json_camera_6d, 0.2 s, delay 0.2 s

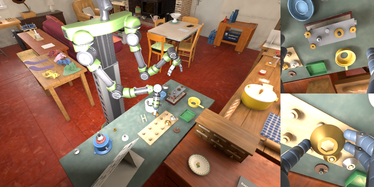R 135 173 1285, 3 75 66, 24 -65 72, 51, tips 0 -34 146, 12 34 147, -12 34 147. L 349 -211 1449, 3 75 66, 91 -29 29, 126, tips 0 75 145, 12 -74 147, -12 -74 147. Base. Camera 1875, -3 -75 -66
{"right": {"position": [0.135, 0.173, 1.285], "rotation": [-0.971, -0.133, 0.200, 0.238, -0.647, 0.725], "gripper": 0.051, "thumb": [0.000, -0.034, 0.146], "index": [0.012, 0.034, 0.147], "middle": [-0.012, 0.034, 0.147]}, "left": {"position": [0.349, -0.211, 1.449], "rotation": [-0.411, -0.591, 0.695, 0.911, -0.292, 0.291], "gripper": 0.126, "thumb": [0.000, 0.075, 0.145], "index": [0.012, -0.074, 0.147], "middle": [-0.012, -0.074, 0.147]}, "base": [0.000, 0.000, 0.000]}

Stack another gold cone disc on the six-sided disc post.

{"right": {"position": [0.044, 0.165, 1.214], "rotation": [-0.979, -0.117, 0.167, 0.202, -0.650, 0.733], "gripper": 0.037, "thumb": [0.000, -0.030, 0.145], "index": [0.012, 0.032, 0.146], "middle": [-0.012, 0.030, 0.146]}, "left": {"position": [0.350, -0.211, 1.449], "rotation": [-0.411, -0.591, 0.694, 0.911, -0.293, 0.289], "gripper": 0.126, "thumb": [0.000, 0.075, 0.145], "index": [0.012, -0.074, 0.147], "middle": [-0.012, -0.074, 0.147]}, "base": [0.000, 0.000, 0.000]}
